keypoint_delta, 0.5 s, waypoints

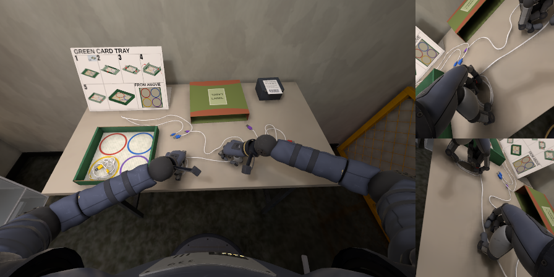R 93 666 355, -1 100 1, -85 -1 53, 3, tips 18 34 107, 18 60 108, 6 44 74, -10 40 66, -21 39 59. L -109 663 319, 1 100 -3, -13 -3 -99, 31, tips 16 -15 107, 16 -80 108, 7 -43 74, -10 -40 66, -21 -39 59. Base. Head 0 54. Camera 1462, 0 81 58, 100 0 0

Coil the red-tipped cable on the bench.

R500503501504499496497500501t499500500i500500501m500500500r500500500l500500500 L500482501478500507507502489t500499500i499501501m500500500r500500500l500500500 B500500500
